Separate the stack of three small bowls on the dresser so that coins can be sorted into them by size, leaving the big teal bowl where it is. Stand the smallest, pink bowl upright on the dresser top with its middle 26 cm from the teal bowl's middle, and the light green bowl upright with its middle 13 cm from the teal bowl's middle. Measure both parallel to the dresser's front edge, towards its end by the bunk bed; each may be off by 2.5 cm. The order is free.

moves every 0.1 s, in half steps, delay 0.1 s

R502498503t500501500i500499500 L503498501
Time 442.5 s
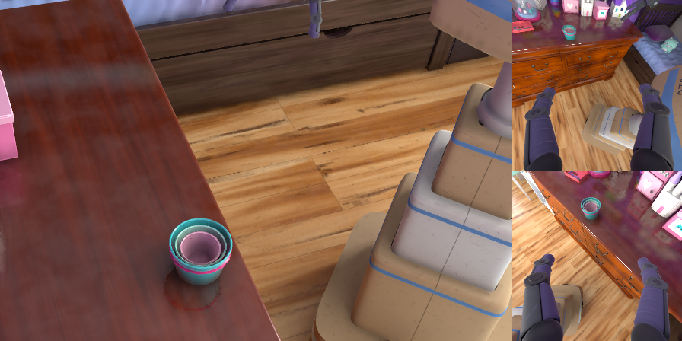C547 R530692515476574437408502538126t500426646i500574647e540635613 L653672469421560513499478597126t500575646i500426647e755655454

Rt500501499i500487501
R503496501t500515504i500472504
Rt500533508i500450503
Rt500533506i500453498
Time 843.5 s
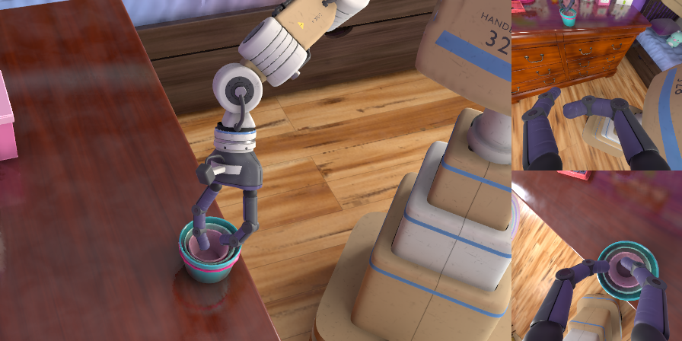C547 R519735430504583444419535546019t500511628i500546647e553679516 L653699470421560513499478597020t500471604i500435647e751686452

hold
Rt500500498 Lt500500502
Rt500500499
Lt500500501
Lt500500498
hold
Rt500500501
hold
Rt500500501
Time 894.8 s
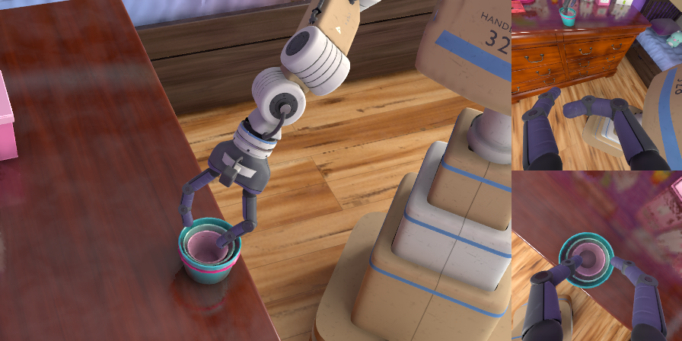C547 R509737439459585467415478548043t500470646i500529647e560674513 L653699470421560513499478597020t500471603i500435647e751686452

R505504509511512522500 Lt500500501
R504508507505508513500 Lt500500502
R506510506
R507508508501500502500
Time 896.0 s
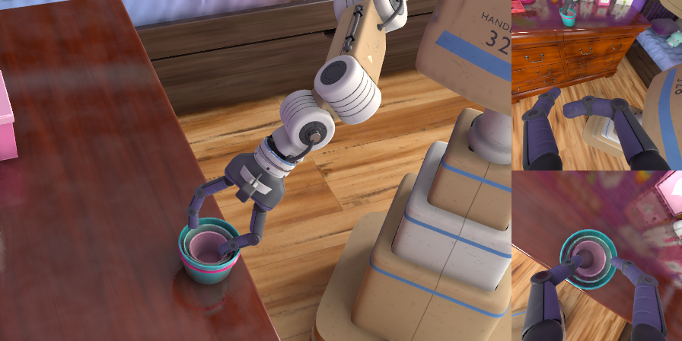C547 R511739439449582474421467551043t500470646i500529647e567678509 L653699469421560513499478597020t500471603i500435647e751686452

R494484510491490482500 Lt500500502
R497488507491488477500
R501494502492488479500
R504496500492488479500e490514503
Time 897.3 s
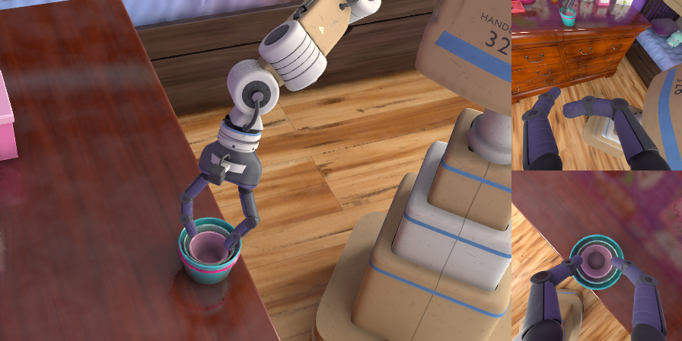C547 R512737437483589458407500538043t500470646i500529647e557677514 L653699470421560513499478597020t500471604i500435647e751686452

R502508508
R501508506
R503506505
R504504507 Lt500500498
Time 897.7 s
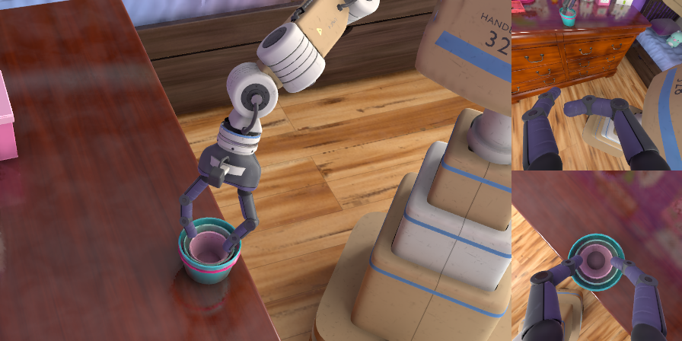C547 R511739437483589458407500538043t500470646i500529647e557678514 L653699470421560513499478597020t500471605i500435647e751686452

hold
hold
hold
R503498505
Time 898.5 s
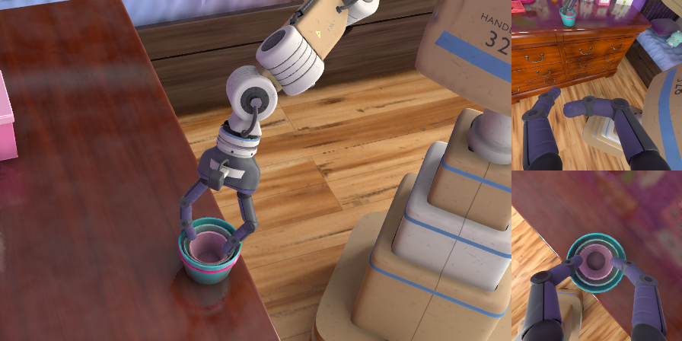C547 R511740437482589458407500538043t500470646i500529647e556678514 L653699470421560513499478597020t500471605i500435647e751686452

hold
hold
R504500507 Lt500500498
Lt500501498
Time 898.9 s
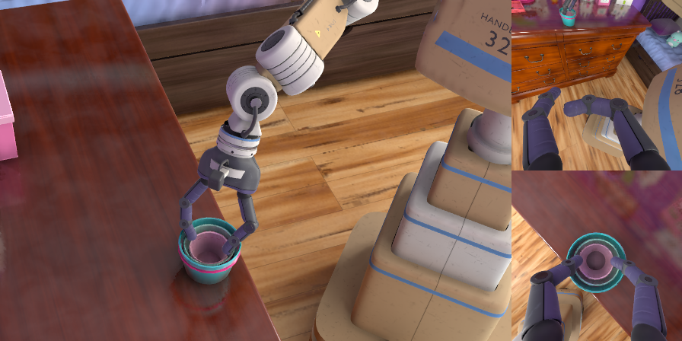C547 R511740437482589458407500538043t500471646i500529647e556678514 L653699470421560513499478597020t500471605i500435647e751686452

Rt500499501
hold
hold
R503500505 Lt500499501
R503502505t500498500
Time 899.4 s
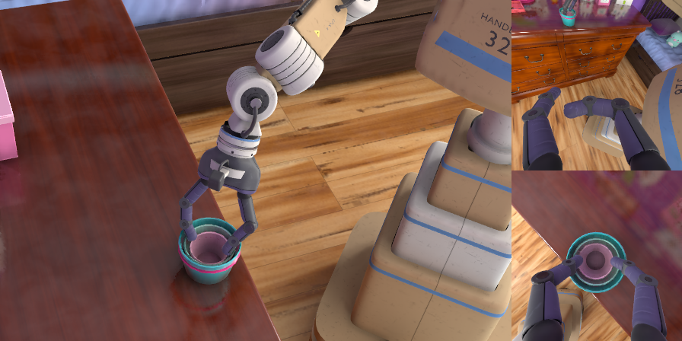C547 R511740437483589458407500538042t500471646i500529647e556678514 L653699470421560513499478597020t500472604i500435647e751686452

Lt500499502
Lt500500501
Lt500501498
Lt500501497
Ri500501500
hold
R504502507t500497500
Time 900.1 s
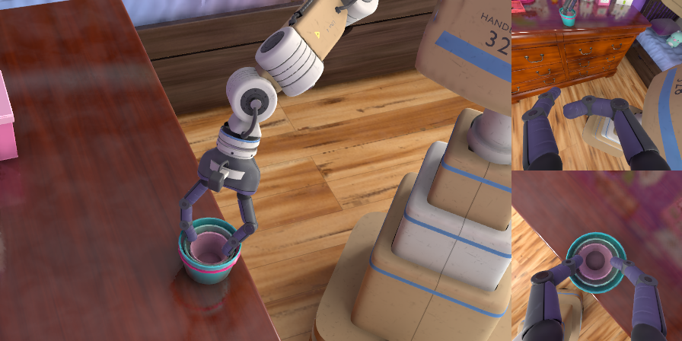C547 R511740437483589458407500538042t500471646i500529646e556678514 L653699470421560513499478597021t500472602i500435647e751686452

Lt500500501
Ri500502500
Rt500497501 Lt500499502
Ri500503501 Lt500499502
hold
Lt500500501
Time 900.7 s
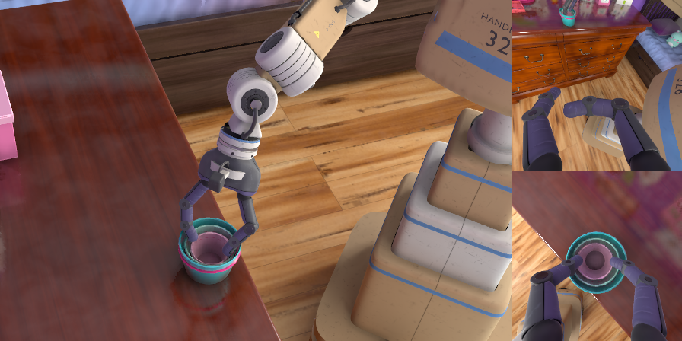C547 R512741437482589458407500538041t500471646i500528646e556678515 L653699470421560513499478597020t500471605i500435647e751686452

Ri500504501 Lt500501499
Rt500496501 Lt500501498
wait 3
R503502505i500505501 Lt500499501
R503504505 Lt500499502
hold
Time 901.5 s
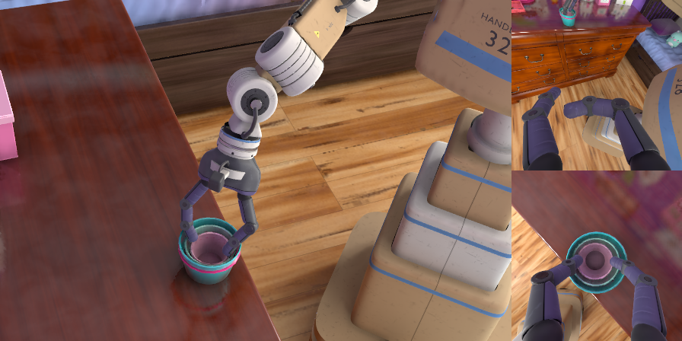C547 R512740437482589458407500538041t500471646i500528646e556678514 L653699470421560513499478597020t500471604i500435647e751686452

Rt500495501
Ri500506501 Lt500501498
Rt500501501i500500501
Rt500503499i500496499
Rt500507498i500490497
Rt500508498i500488497
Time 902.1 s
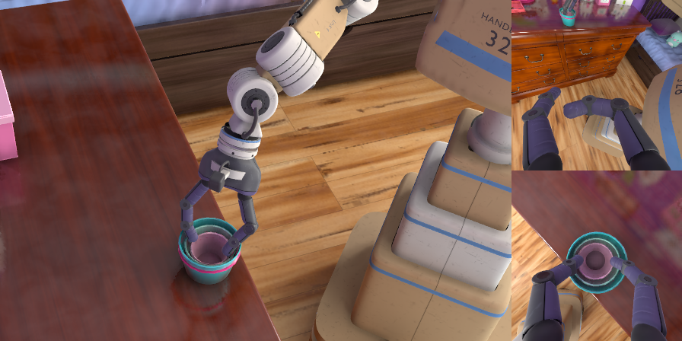C547 R512740437482589458407500538040t500472646i500528646e556679514 L653699470421560513499478597021t500472603i500435647e751686452

Rt500506499i500491498 Lt500499501
Rt500498501i500504502 Lt500499502
Rt500496502
hold
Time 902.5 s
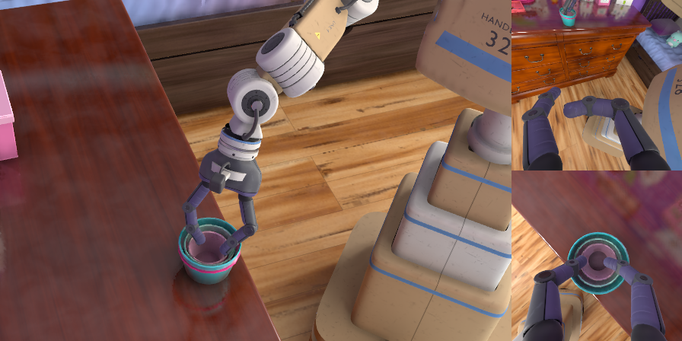C547 R512741437483589458407500538028t500476645i500521645e556679514 L653699469421560513499478597020t500471604i500435647e751686452

Ri500503501
Rt500498501 Lt500501498
hold
Ri500502500
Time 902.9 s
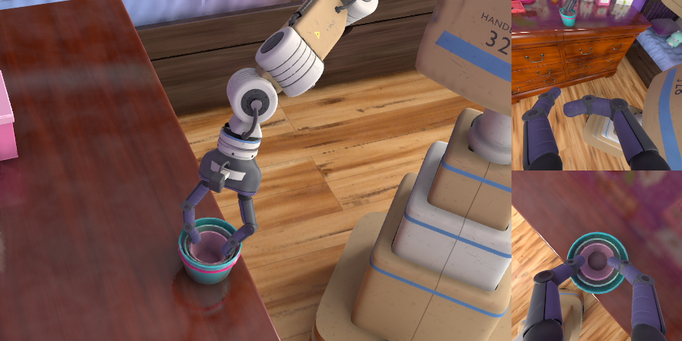C547 R512741437483589458407500538034t500474646i500524647e556679514 L653699470421560513499478597020t500472604i500435647e751686452

hold
R502502508
R502494508 Lt500499501
R501486506 Lt500499502
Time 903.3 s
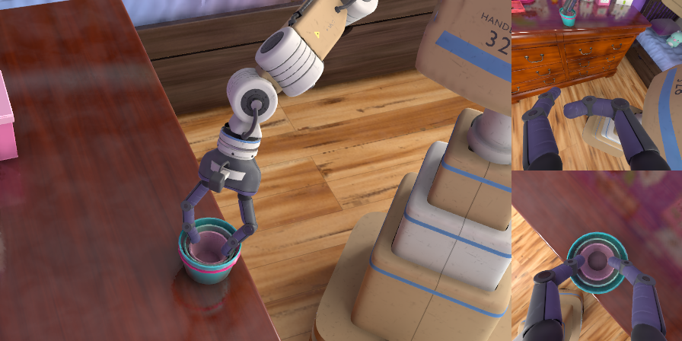C547 R512741437483589458407500538036t500473646i500525646e556678515 L653699469421560513499478597021t500472603i500435647e751686452

R500484507502492508500
R498486508506482518500t500501499
R497488511506478522500
R497492511507478524500 Lt500501499
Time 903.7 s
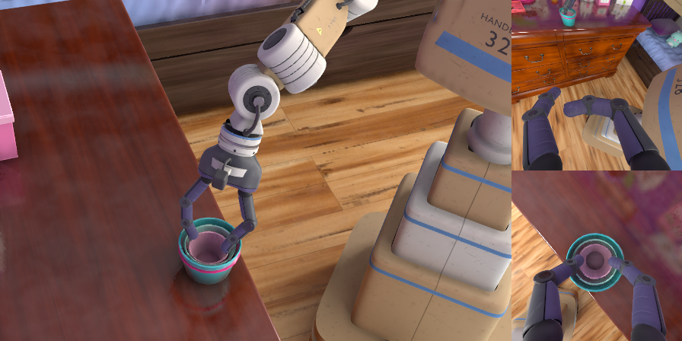C547 R511738437479589459405491529036t500473646i500526646e555675516 L653699470421560513499478597020t500471605i500435647e751686452

R498494508506486522500 Lt500501498
R501498506507496524500
R503498505505500525500
R505498504504500523500
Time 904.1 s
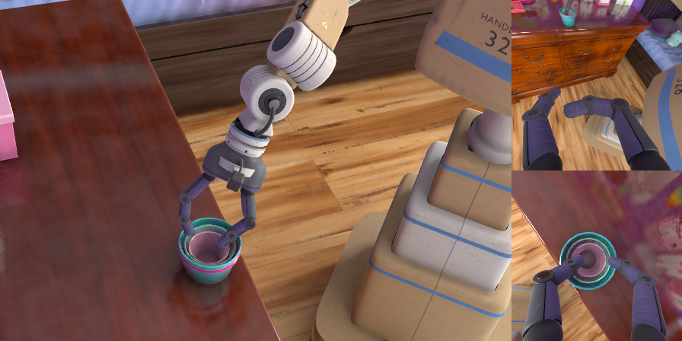C547 R510738438467586461406473521036t500474646i500526646e555672517 L653699470421560513499478597021t500472603i500435647e751686452

R503504505502500515500 Lt500499501
R503510505501500506500 Lt500499502
R507506503
R511500503
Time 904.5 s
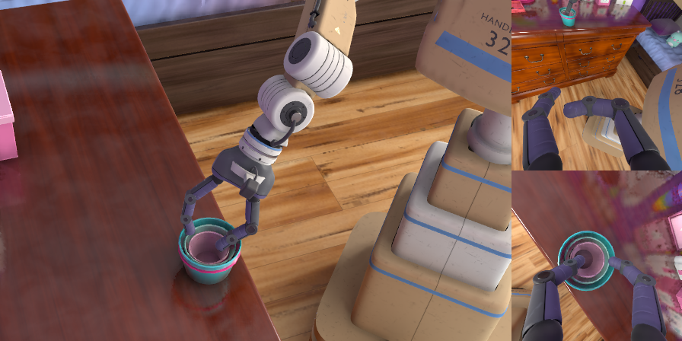C547 R510739438459583462409464520036t500474646i500526646e555672517 L653699470421560513499478597020t500471604i500435647e751686452

R511498503
R509498504 Lt500501499
R505496504 Lt500501498
R496492505
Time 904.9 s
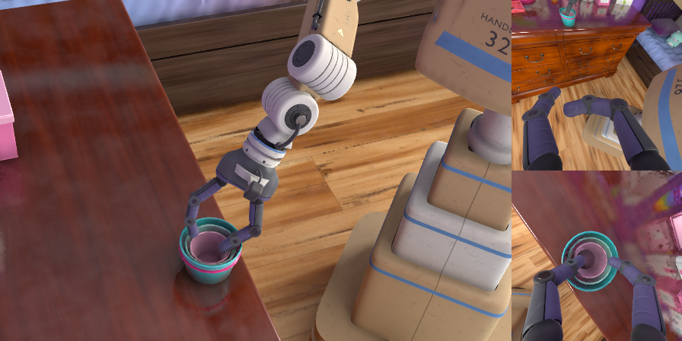C547 R512739438459583462409464520035t500475646i500526646e555671517 L653699470421560513499478597020t500472604i500435647e751686452

R496488505498500492500t500499501
R499486505495500484500
R497484507495500480500 Lt500499501
R499484505495500480500 Lt500499502
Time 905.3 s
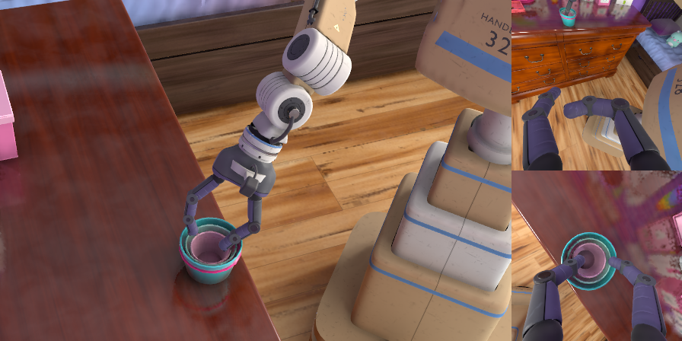C547 R511737438466585461406472520036t500473646i500526646e554671518 L653699470421560513499478597021t500472603i500435647e751686452

R500488504497500488500
hold
hold
Lt500501499
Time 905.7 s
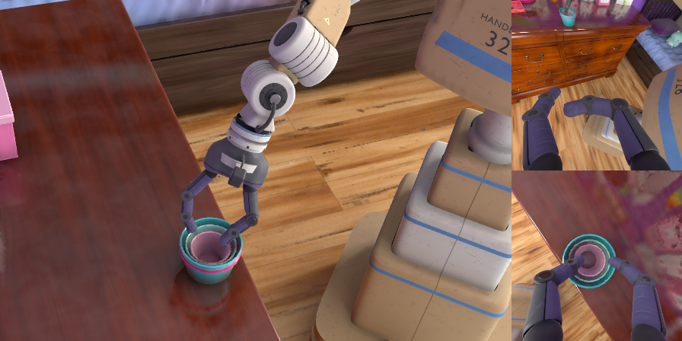C547 R511735438472587460404479521036t500474647i500526646e555672517 L653699469421560513499478597020t500471605i500435647e751686452

Rt500496499i500504500 Lt500501498
R506496506498500492500t500484499i500516500
R512496504495500484500t500483500i500517500
R514496503495500480500
R514496503496500481500t500495500e514522485 Lt500499501
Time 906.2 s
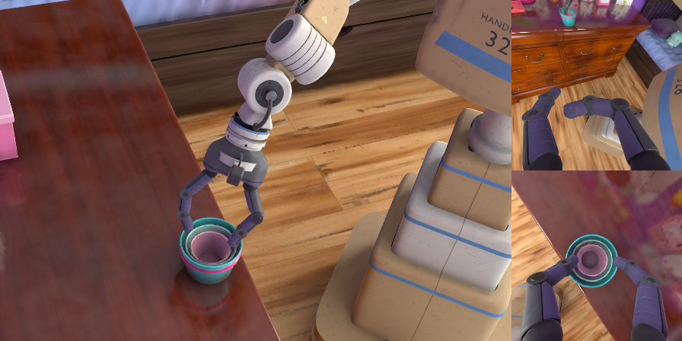C547 R512735437479588458403487521065t500458646i500540647e555673517 L653699470421560513499478597021t500472603i500435647e751686452

R515496502497500488500e510514489 Lt500499502
R515496502e502500499
R510496506i500501500e500498500
hold
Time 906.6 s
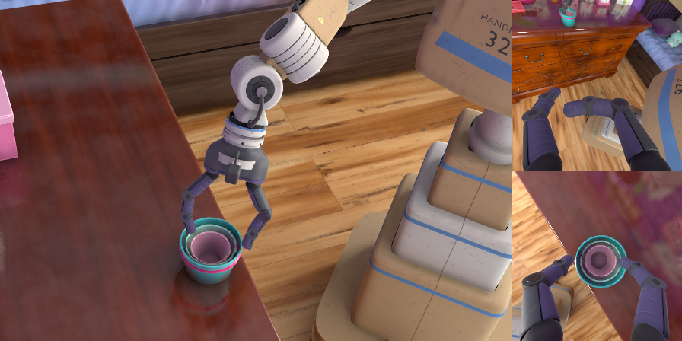C547 R515735437486589457402495521071t500456646i500543646e555673517 L653699469421560513499478597020t500471605i500435647e751686452

Lt500501499
Lt500501498
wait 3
Lt500499501
Lt500499502
hold
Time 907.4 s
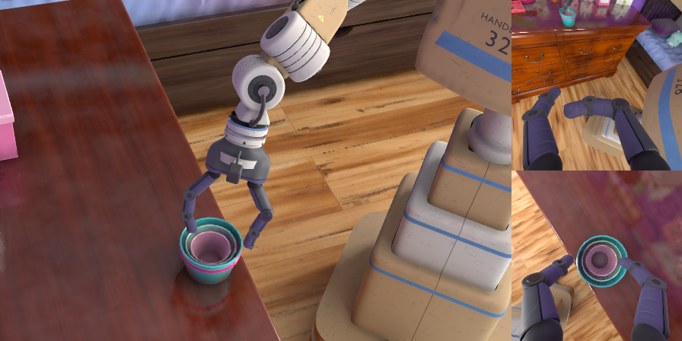C547 R515735437486589457402495521071t500456646i500544646e555673517 L653699470421560513499478597020t500471604i500435647e751686452

R503500505t500501500i500499500
R506506506500500504500t500504500i500493500
R506512506501500506500t500501500i500499500 Lt500501499
R504508507500500504500 Lt500501498
hold
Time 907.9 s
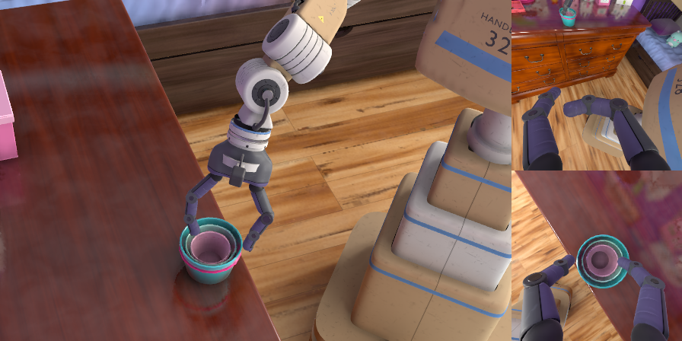C547 R515737437483589457403492521066t500458646i500541646e554673517 L653699470421560513499478597020t500471604i500435647e751686452

R501498506
hold
Lt500499501
R503498505 Lt500499502
hold
R501504506
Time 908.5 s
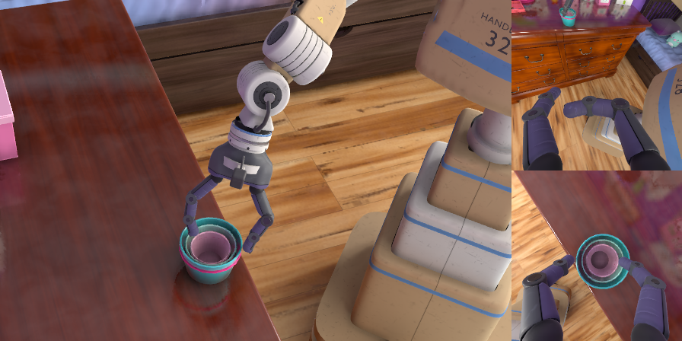C547 R515737437483589457403491521069t500457646i500542646e554673518 L653699470421560513499478597020t500471604i500435647e751686452

R500510507
R501514506 Lt500501499
R503512505 Lt500501498
R501508506
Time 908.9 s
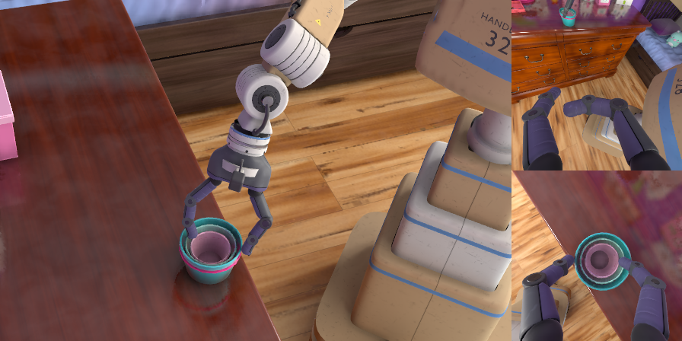C547 R515740437483589457403492521069t500457646i500542646e553674518 L653699470421560513499478597020t500471604i500435647e751686452

R501504506
R503502505
Lt500500501
Lt500499502
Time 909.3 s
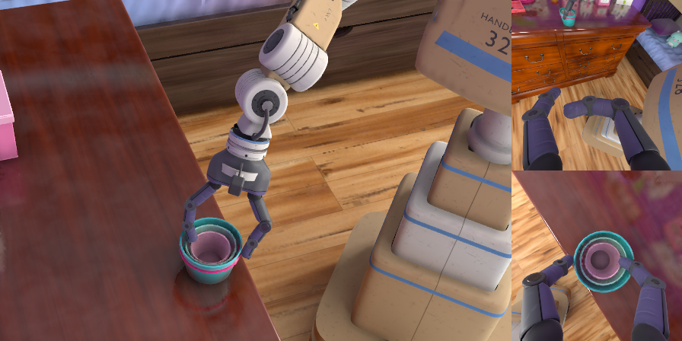C547 R515741437483589457403491521069t500457646i500542646e552675518 L653699470421560513499478597020t500472603i500435647e751686452

hold
R501498506
hold
R501500506 Lt500501498
hold
R503500505
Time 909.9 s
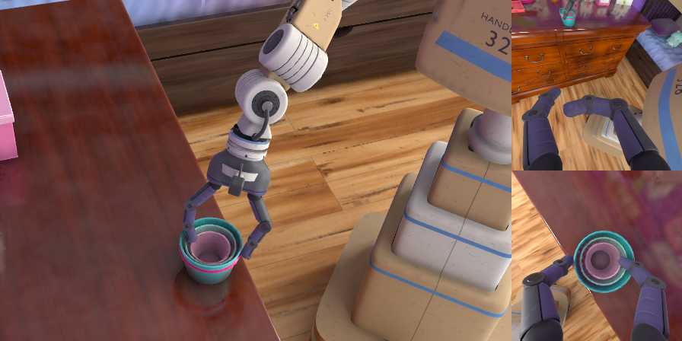C547 R515741437483589457403491521069t500457646i500542646e552675518 L653699470421560513499478597020t500471604i500435647e751686452

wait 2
R501500506 Lt500500501
hold
R503500505i500501501 Lt500499502
hold
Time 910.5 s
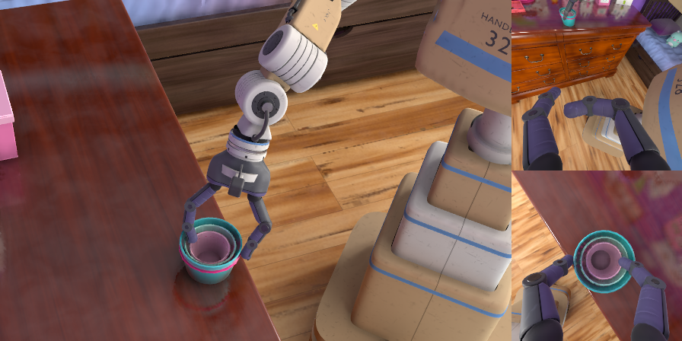C547 R515742437483589457403491521069t500457646i500542646e552675518 L653699470421560513499478597020t500472604i500435647e751686452

hold
Ri500501500 Lt500500498
hold
R501502506 Lt500501498
hold
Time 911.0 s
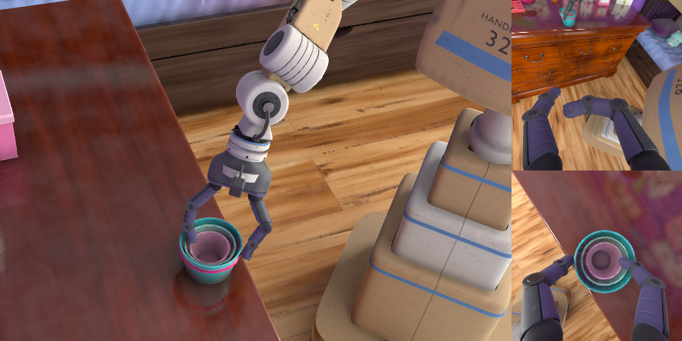C547 R515742437482589457403491521070t500457646i500543647e552675518 L653699469421560513499478597020t500471603i500435647e751686452

hold
R500502504 Lt500500501
hold
Ri500499500 Lt500499502
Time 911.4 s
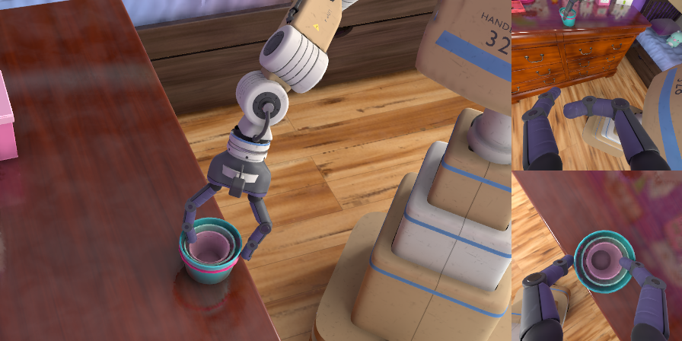C547 R515742437482589457403491521070t500457646i500543646e552675518 L653699470421560513499478597020t500472603i500435647e751686452

Rt500505500i500495500
hold
R501500506t500505500i500495500
Rt500502500i500494500 Lt500501499
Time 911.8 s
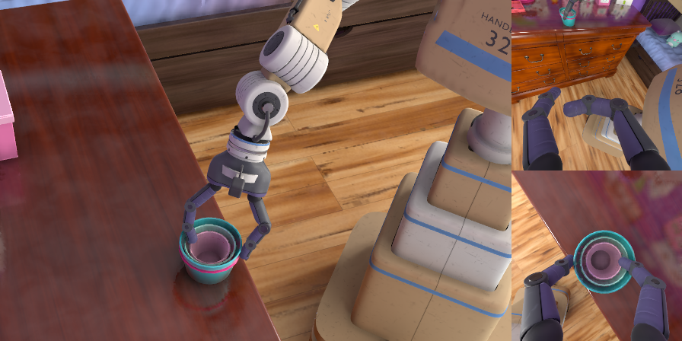C547 R515742437482589457403491521066t500460646i500542646e552675518 L653699470421560513499478597020t500471605i500435647e751686452

Lt500501498
Rt500503500i500494500
Ri500494500
Rt500504500
Lt500500501
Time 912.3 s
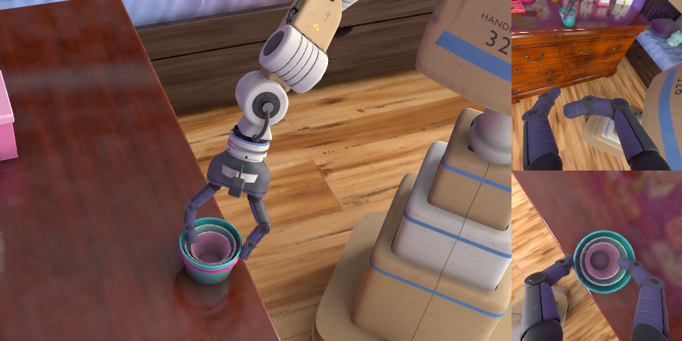C547 R515742437482589457403491521063t500460646i500540646e552675518 L653699470421560513499478597020t500472603i500435647e751686452

Rt500504499
Lt500499502
hold
hold
Rt500503500 Lt500500498
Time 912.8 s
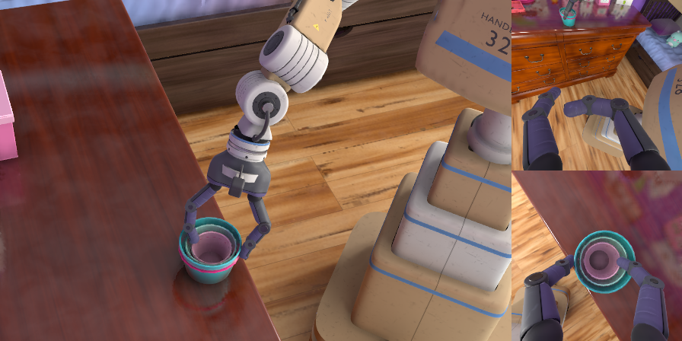C547 R515742437482589457403491521062t500460646i500539646e552675518 L653699470421560513499478597020t500471604i500435647e751686452

Lt500501498
hold
hold
hold
Lt500500501
Lt500499502
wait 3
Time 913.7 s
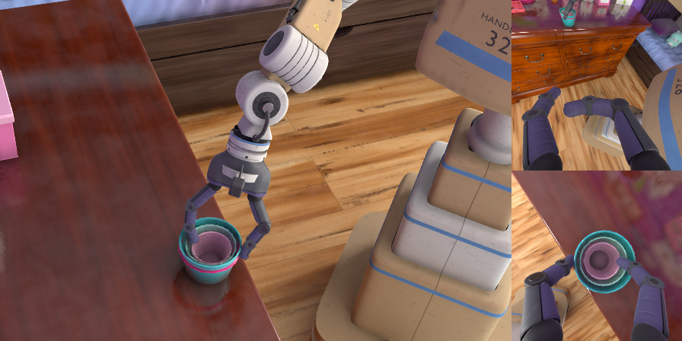C547 R515742437482589457403491521062t500460646i500539646e552675518 L653699470421560513499478597020t500471605i500435647e751686452

Lt500501498
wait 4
Lt500500501
hold
Lt500499502
hold
hold
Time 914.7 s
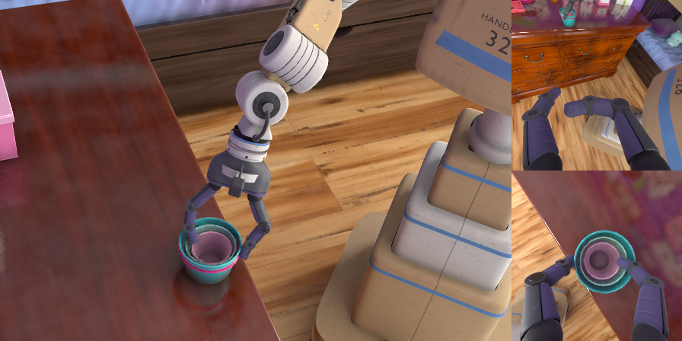C547 R515742437482589457403491521062t500460646i500539646e552675518 L653699470421560513499478597020t500471605i500435647e751686452

Lt500500498
Lt500501497
Lt500501498
hold
hold
Lt500500501
hold
Lt500499502
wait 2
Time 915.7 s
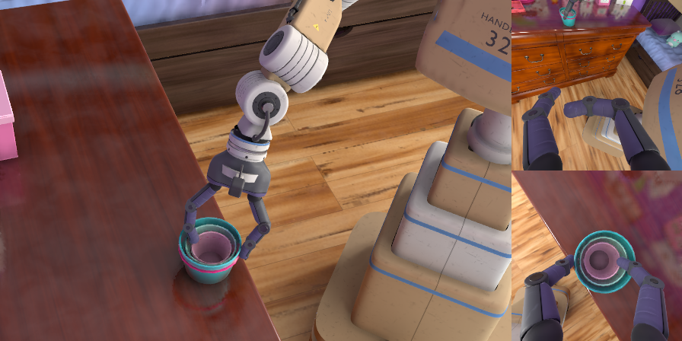C547 R515742437482589457403491521062t500460646i500539646e552675518 L653699470421560513499478597020t500471605i500435647e751686452

hold
Lt500501498
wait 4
Lt500500501
hold
Lt500499502
hold
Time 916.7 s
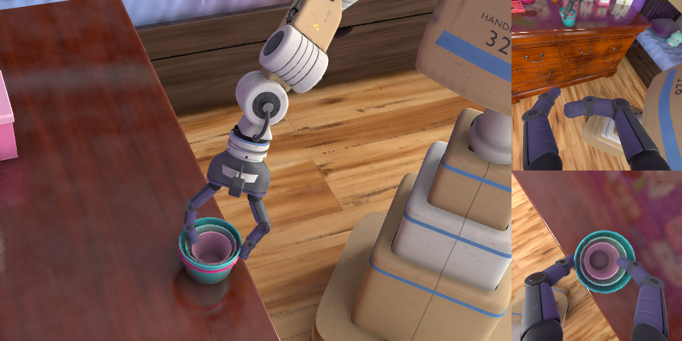C547 R515742437482589457403491521062t500460646i500539646e552675518 L653699470421560513499478597020t500472604i500435647e751686452

hold
Lt500500498
hold
Lt500501498
hold
Lt500500501
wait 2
R503500505500500500500 Lt500500502
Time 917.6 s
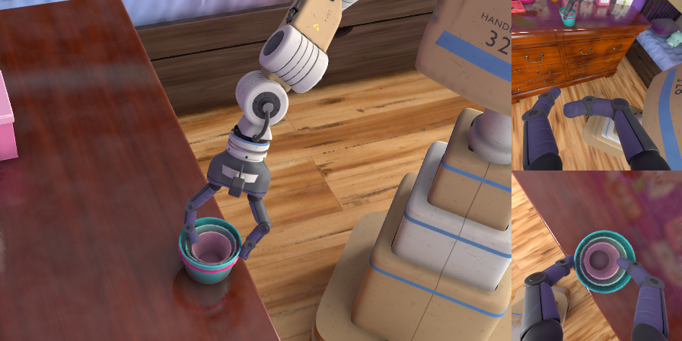C547 R515742437482589457403491521062t500460646i500539646e552675518 L653699470421560513499478597020t500471604i500435647e751686452

R503500505501500502500
R503500505501500502500t500504500i500494500 Lt500500501
R503498505501500502500 Lt500500498
R503498505501500502500
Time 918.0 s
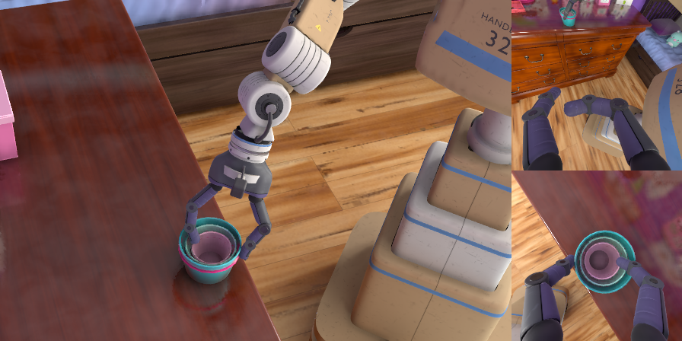C547 R515742437481589458403489521058t500462646i500536646e553675518 L653699469421560513499478597020t500471605i500435647e751686452

R501498506499500503500t500505500i500495500
R501496506499500503500t500505499i500496499
R501496506499500503500t500505499i500496499
Rt500502500i500501501 Lt500500501
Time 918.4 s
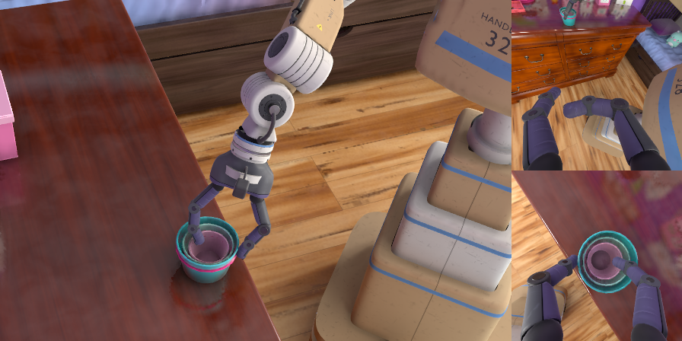C547 R515742437479588458403487521048t500466646i500531646e552674518 L653699470421560513499478597020t500471603i500435647e751686452

Ri500502501 Lt500500502
hold
hold
R503498505501500502500
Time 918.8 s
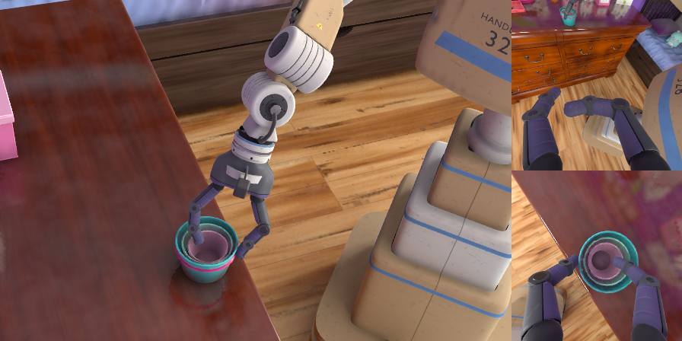C547 R515741437479588458403487521050t500466646i500533647e552674519 L653699470421560513499478597020t500471605i500435647e751686452

Lt500500498
R502496503501500502500
hold
R501496506499500503500
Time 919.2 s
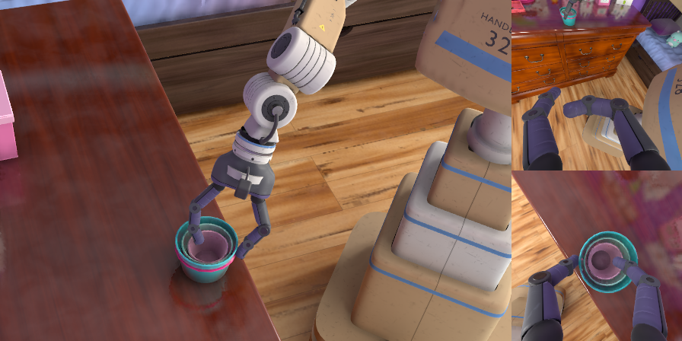C547 R515741437478588459403485521050t500466646i500533647e553674518 L653699469421560513499478597020t500471603i500435647e751686452

Lt500500501
R503498505501502502500
R503496505501502502500 Lt500500502
R503496505499500503500 Lt500500501
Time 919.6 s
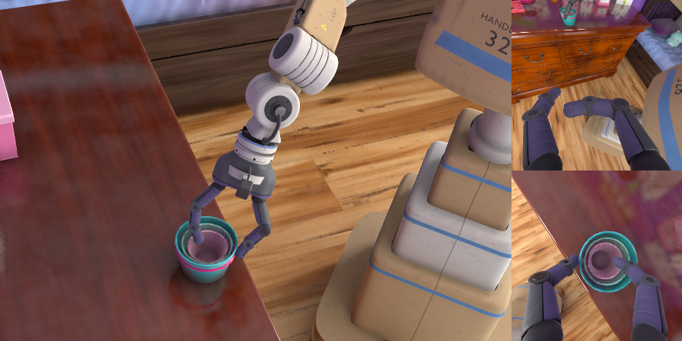C547 R515741437476588459404484521050t500466646i500533647e553674518 L653699470421560513499478597020t500471605i500435647e751686452

R503496505499500503500
R500498504501500502500 Lt500500498
R502498503
hold
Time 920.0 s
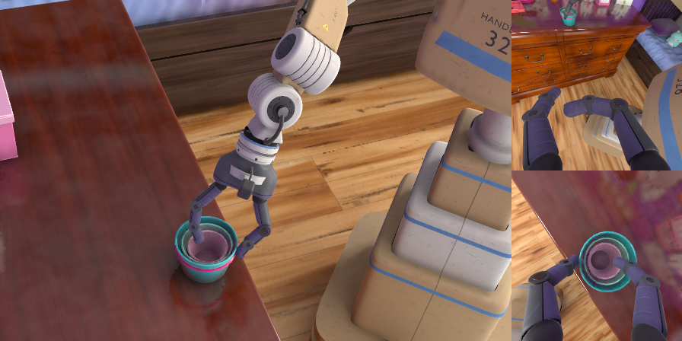C547 R515741437475588459404482521050t500466646i500533647e553674518 L653699470421560513499478597020t500471604i500435647e751686452

hold
Lt500500501
hold
Lt500500502
R500496504
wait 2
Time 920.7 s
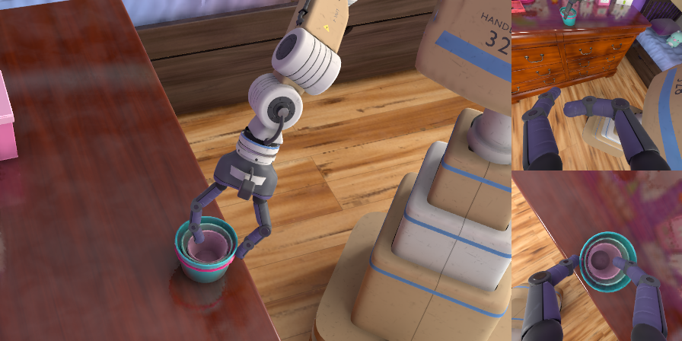C547 R515741437475588459404482521050t500466646i500533647e553674518 L653699470421560513499478597020t500471605i500435647e751686452

Lt500500498
Lt500500497
Rt500490500i500509500
R503494505t500488499
Rt500492500i500508500 Lt500500501
R500496504t500498500
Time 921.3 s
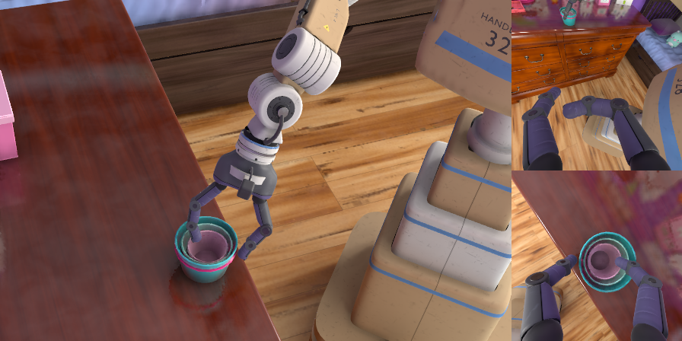C547 R515740437475588459404482521066t500457646i500540647e553673518 L653699470421560513499478597020t500471602i500435647e751686452

R499496505t500501500 Lt500500502
R499498505 Lt500500502
R495496508498500497500t500501500
R492496507496500489500
